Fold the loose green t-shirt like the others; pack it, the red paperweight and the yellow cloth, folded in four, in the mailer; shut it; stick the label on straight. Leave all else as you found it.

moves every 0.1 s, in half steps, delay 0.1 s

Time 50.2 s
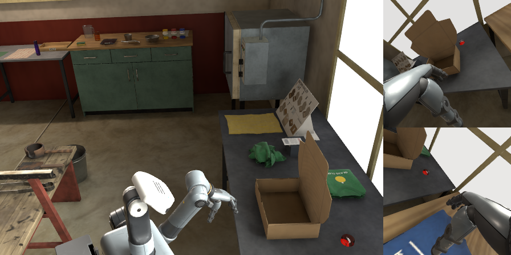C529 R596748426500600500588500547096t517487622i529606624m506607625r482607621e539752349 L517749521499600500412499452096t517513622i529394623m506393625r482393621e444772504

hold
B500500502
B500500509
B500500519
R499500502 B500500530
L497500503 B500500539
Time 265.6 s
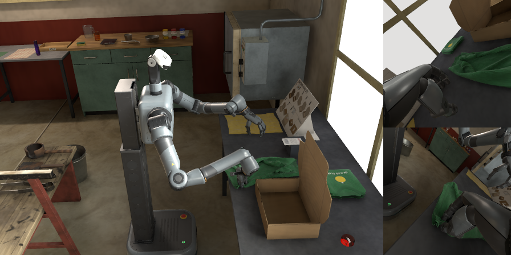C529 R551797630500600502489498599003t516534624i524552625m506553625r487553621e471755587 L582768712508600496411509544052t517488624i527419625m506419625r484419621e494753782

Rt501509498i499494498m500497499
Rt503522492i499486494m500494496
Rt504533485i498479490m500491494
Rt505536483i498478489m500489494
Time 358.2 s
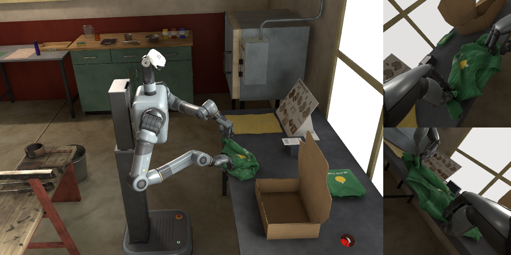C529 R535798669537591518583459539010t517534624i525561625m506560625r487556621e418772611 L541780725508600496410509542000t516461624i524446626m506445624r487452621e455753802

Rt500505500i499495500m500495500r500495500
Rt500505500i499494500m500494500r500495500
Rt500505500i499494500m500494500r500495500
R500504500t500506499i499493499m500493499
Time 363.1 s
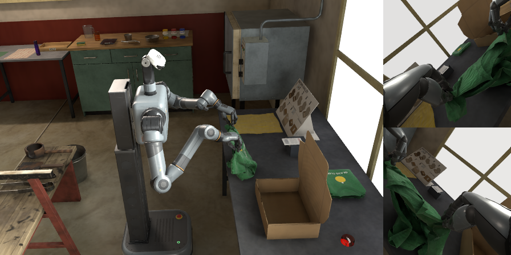C529 R547757661534593511589465528000t515542624i524553625m506555626r487548621e447773606 L548757728526596491409527532000t516460624i524446626m506445624r487452621e457751803

R519446502502502490500 L515446505495496487500
R519446502502502490500 L515446505497496488500
R520448500504502491500 L514448504497496488500
R518448499503504493500 L515448505497496488500
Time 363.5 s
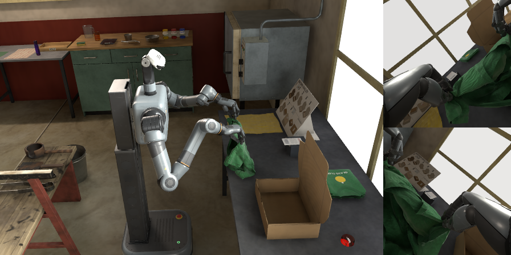C529 R552744661541590512587457526000t515542624i524553625m506555626r487548621e458771608 L552744729537592489412538528000t515460624i524446626m506445624r487452621e461751803

R517448501501504492500 L515450505497496488500
R519448502501502492500 L515450505497494488500
R519450502503502493500 L515450505497496488500
R514458502503502493500 L514458504496496489500
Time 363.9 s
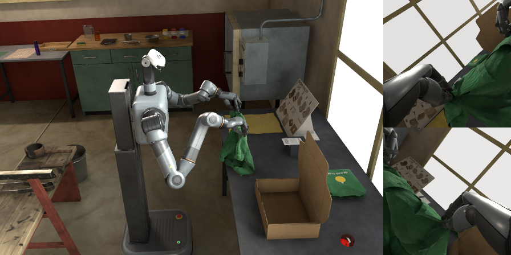C529 R556733662546588513585452523000t515542624i524553625m506555626r487548621e467769609 L556733730545588488415547524000t515460624i524446626m506445624r487452621e465750802

R509470500501502494500 L510470502497498492500
R504484500 L504484500
hold
hold
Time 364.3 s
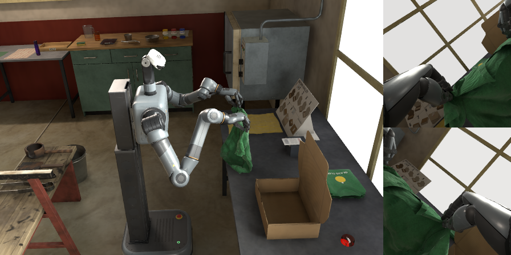C529 R558729662548587513584450523000t515542624i524553625m506555626r487548621e471768610 L558729730548587487416550522000t515460624i524446626m506445624r487452621e467749801

hold
B497500500
B487500500
B472500500
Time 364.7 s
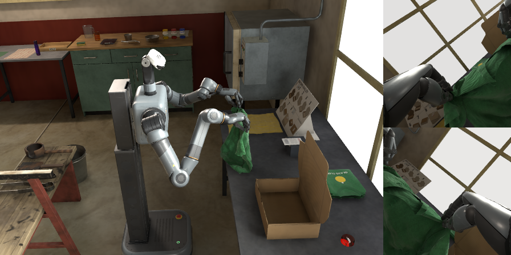C529 R557729662548587513584450523000t515542624i524553625m506555626r487548621e470768610 L557729730548587487416550522000t515460624i524446626m506445624r487452621e466749801

B458500500
R486492498501500498500 B448500500
B442500500
B442500500
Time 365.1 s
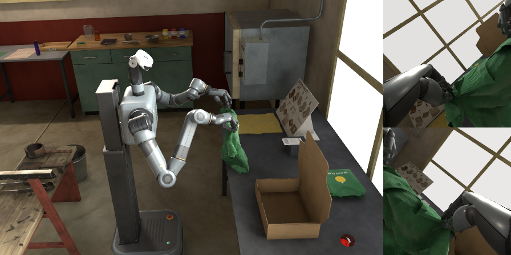C529 R534729661548586513584450522000t515542624i524553625m506555626r487548621e447768610 L534729730548587487416550523000t515460624i524446626m506445624r487452621e444749801

B448500500
B459500500
B472500500
L506504501 B488500500
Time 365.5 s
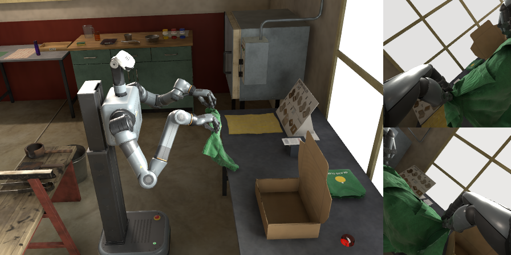C529 R516728661549586513583449522000t515542624i524553625m506555626r487548621e431768609 L516728730549586487417550522000t515460624i524446626m506445624r487452621e428749801

hold
hold
hold
hold
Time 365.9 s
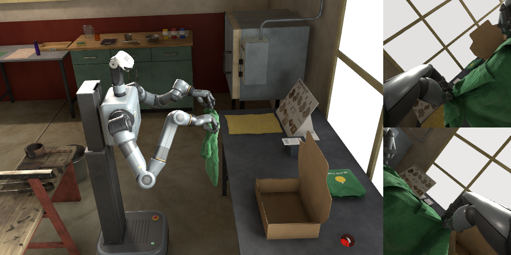C529 R517729661548587513584450522000t515542624i524553625m506555626r487548621e428768609 L516730730548587487416550522000t515460624i524446626m506445624r487452621e425749801

hold
hold
hold
hold
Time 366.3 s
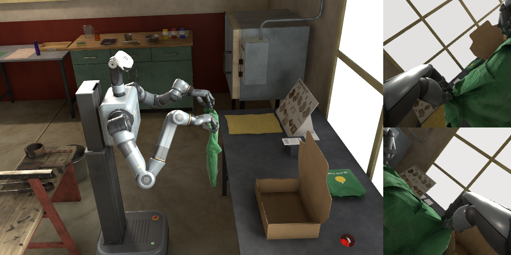C529 R516729661548587513584450522000t515542624i524553625m506555626r487548621e428768609 L516729730548587487416550522000t515460624i524446626m506445624r487452621e425749801

hold
hold
hold
hold
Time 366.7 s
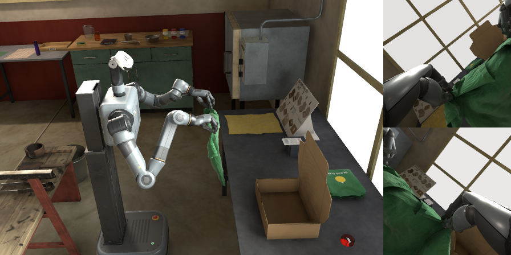C529 R516729661548586513584450522000t515542624i524553625m506555626r487548621e428768609 L516729730548587487416550523000t515460624i524446626m506445624r487452621e425749801

hold
hold
hold
hold
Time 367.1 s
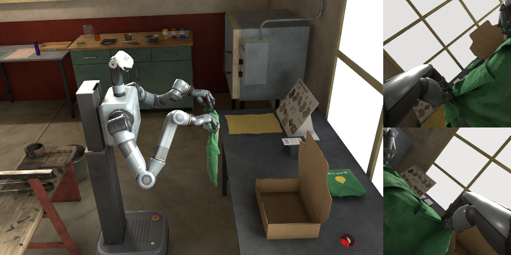C529 R516729661548587513584450522000t515542624i524553625m506555626r487548621e428768609 L516729730548587487416550522000t515460624i524446626m506445624r487452621e425749801

hold
R503514499498502504500 L502512501502498505500
R505528498498502510500 L504528502502498510500
R508546497496502518500 L507546503504496515500
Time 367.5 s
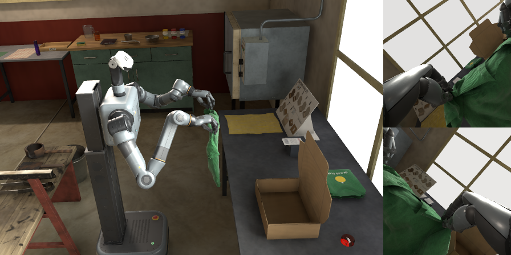C529 R516731661547588512585452522000t515542624i524553625m506555626r487548621e428768609 L516731730546588488415548522000t515460624i524446626m506445624r487452621e425749801

R508558497495504522500 L510560507506496520500
R510564498495506522500 L512564508505496522500
R510566498495504522500 L513564506505494524500
R512566497496504524500 L511564505505494524500
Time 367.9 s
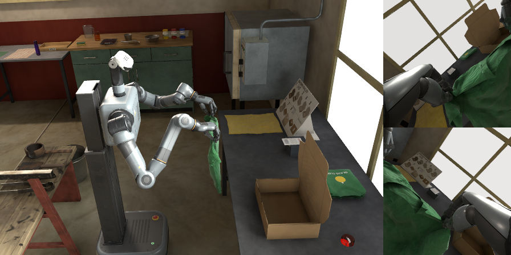C529 R518744660533594508592466521000t515542624i524553625m506555626r487548621e428768610 L517744731533594492408534521000t515460624i524446626m506445624r487452621e426750800

R515564496496504524500 L514562504505496522500
R517564497495504522500 L518564504505496522500
R519564497495504522500 L521564503505496522500
R521564498497504523500 L521564503505498522500
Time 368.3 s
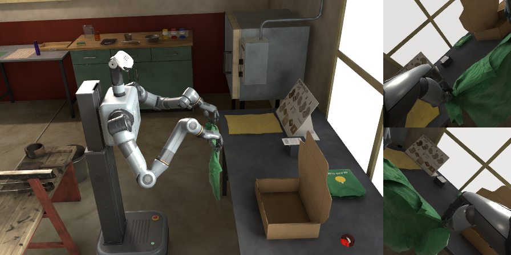C529 R520758660517599503597483520000t515542624i524553625m506555626r487548621e429768611 L520758732516599496403517519000t515460624i524446626m506445624r487452621e429750798

R521562496497502523500 L519562502505498522500
R516550498496502518500 L514550502503498517500
R510536498497502512500 L510536502503498512500
R504518500499502506500 L506518501
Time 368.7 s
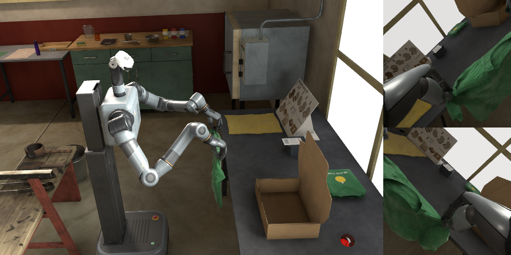C529 R524771659501600500598499518000t515542624i524553625m506555626r487548621e432767613 L524771733501600500402501517000t515460624i524446626m506445624r487452621e434751794

R501504498499500502500
L499498502500500500500
hold
R500498500
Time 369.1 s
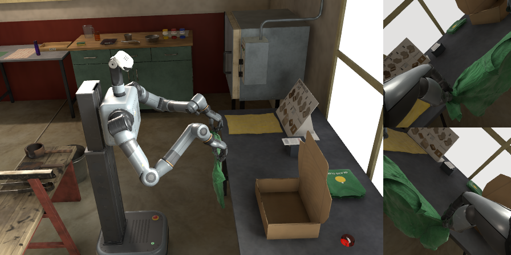C529 R524772659500600500598500518000t515542624i524553625m506555626r487548621e432767613 L524772733500600500402500517000t515460624i524446626m506445624r487452621e434751793

hold
B506500500
B517500500
B529500500
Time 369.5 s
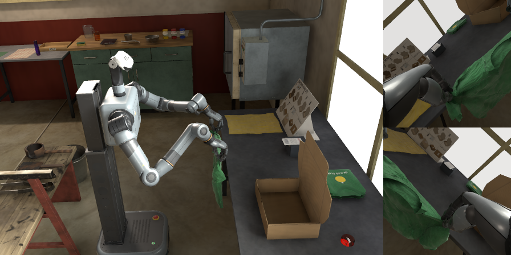C529 R525771659500600500598500518000t515542624i524553625m506555626r487548621e433767613 L525771733500600500402500517000t515460624i524446626m506445624r487452621e435751793

B541500500
B551500500
B558500500
B562500500
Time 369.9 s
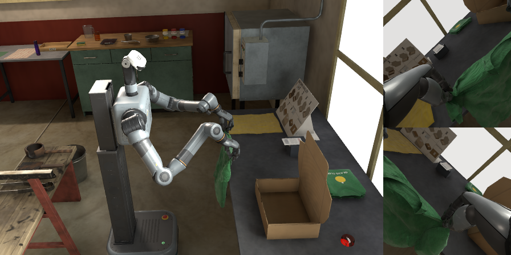C529 R544771660500600500598500518000t515542624i524553625m506555626r487548621e450767613 L544771733500600500402500517000t515460624i524446626m506445624r487452621e451751794

B564500500
L500500500 B564500500
B560500500
B555500500
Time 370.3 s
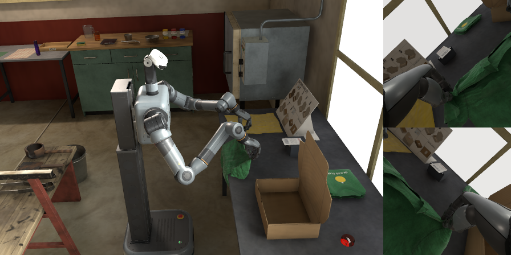C529 R572772660500600500598500518000t515542624i524553625m506555626r487548621e477767614 L572772733500600500402500517000t515460624i524446626m506445624r487452621e479751794

B546500500
B536500500
B524500500
B511500500
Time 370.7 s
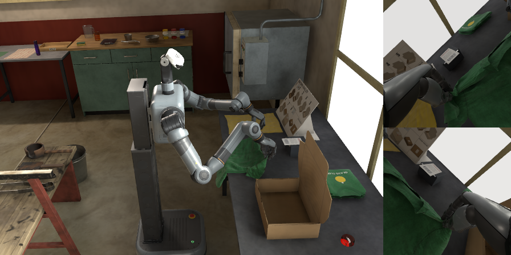C529 R591772660500600500598500518000t515542624i524553625m506555626r487548621e497767614 L590772734500600500402500517000t515460624i524446626m506445624r487452621e499751794

hold
hold
B500500500
hold
